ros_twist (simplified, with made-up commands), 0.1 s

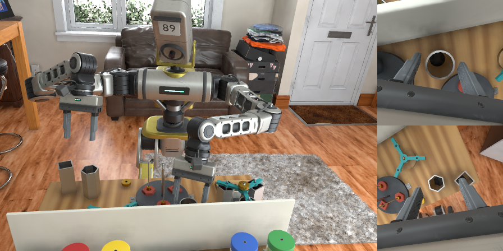R 437 -271 218, 34 -4 -94, -12 -99 0, 66. L 583 57 102, 35 -11 -93, -30 -95 0, 68. Base. Camera 1234 11 675, -89 4 -45, 2 100 6

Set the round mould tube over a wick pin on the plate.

right_twist: {linear: {x: 0.000, y: 0.000, z: 0.000}, angular: {x: 0.00, y: 0.00, z: 0.00}}
right_gripper: {position: 0.066}
left_twist: {linear: {x: 0.000, y: 0.001, z: -0.030}, angular: {x: 0.00, y: 0.00, z: 0.00}}
left_gripper: {position: 0.068}
cmd_vel: {linear: {x: 0.000, y: 0.000}, angular: {z: 0.00}}
